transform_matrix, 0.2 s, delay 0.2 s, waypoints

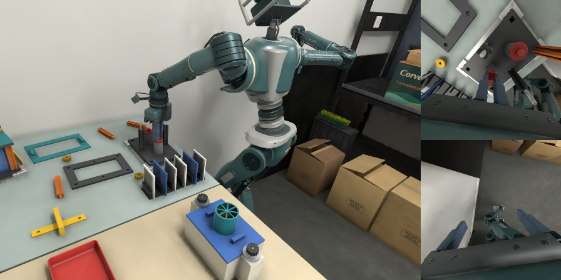R 101 -469 217, 0 0 -100, -98 -18 0, 110. L 170 480 93, 0 0 -100, 26 -96 0, 12. Base. Camera -506 1112 613, 50 -72 -49, -78 -61 11
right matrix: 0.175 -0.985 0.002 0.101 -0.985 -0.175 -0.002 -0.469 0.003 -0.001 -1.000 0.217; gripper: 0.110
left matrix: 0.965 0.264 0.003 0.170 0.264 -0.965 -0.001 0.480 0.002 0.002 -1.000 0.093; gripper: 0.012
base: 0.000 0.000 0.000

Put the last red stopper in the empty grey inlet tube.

right matrix: 0.175 -0.985 0.002 0.101 -0.985 -0.175 -0.003 -0.469 0.003 -0.001 -1.000 0.217
left matrix: 0.965 0.264 0.002 0.169 0.264 -0.965 -0.002 0.480 0.002 0.003 -1.000 0.084; gripper: 0.000
